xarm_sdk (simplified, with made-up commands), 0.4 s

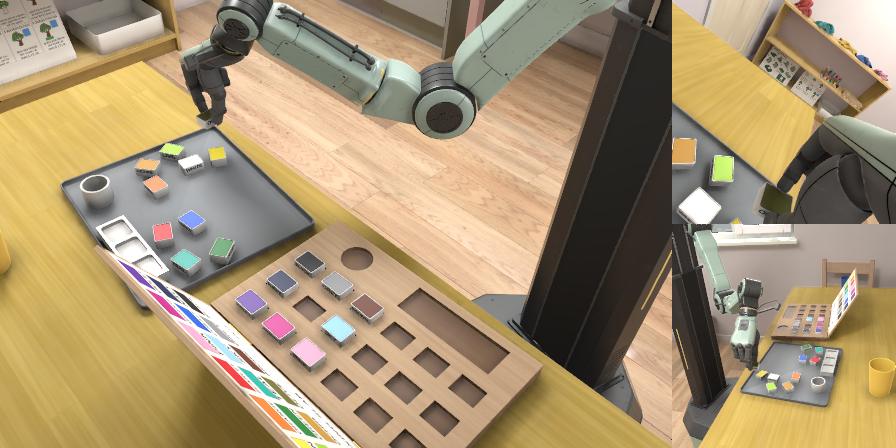R 582 -419 957, 0 0 -100, 20 -98 0, 13, tips 20 33 148, 20 78 150, 8 52 80, -13 49 72. Base. Camera 865 564 1607, -36 -64 -68, -87 49 0
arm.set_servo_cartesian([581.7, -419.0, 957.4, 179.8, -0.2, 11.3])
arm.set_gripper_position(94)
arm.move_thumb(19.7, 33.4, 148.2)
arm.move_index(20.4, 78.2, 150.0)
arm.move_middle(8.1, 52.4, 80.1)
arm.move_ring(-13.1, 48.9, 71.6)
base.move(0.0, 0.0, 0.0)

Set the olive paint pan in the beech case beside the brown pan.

arm.set_servo_cartesian([572.3, -320.5, 963.1, 180.0, 0.0, 27.1])
arm.set_gripper_position(0)
arm.move_thumb(20.2, 38.2, 147.2)
arm.move_index(21.2, 72.8, 148.7)
arm.move_middle(8.1, 53.2, 78.1)
arm.move_ring(-13.6, 50.2, 69.5)
